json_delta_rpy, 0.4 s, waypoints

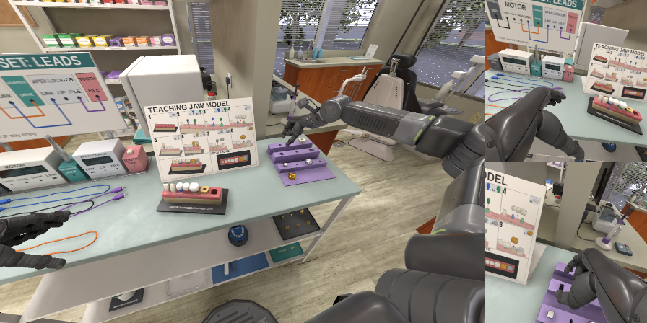R 556 -404 137, 9 37 -92, 98 -22 0, 23, tips 15 20 124, 15 73 125, 7 43 75, -10 40 66, -22 38 59. L 355 266 173, 18 -68 -71, -97 -26 0, 96, tips 15 12 123, 21 -106 124, 4 -106 125, -13 -107 122, -28 -104 102. Base. Head -21 39. Camera 89 -31 513, 70 -27 -66, -35 -94 1

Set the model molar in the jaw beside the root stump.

{"right": {"position": {"x": 57.0, "y": -140.0, "z": -15.4}, "rotation": {"roll": -21.5, "pitch": 4.8, "yaw": 3.4}, "thumb": {"thumb_x": 0.2, "thumb_y": 0.4, "thumb_z": -0.6}, "index": {"index_x": 0.0, "index_y": -0.2, "index_z": 0.0}, "middle": {"middle_x": 0.0, "middle_y": -0.1, "middle_z": 0.0}, "ring": {"ring_x": 0.0, "ring_y": 0.1, "ring_z": 0.1}, "little": {"little_x": 0.2, "little_y": 0.0, "little_z": 0.0}}, "left": {"position": {"x": 0.6, "y": 0.2, "z": -0.2}}, "base": {"forward": -0.1, "left": -0.1, "turn_left": 0.0}}
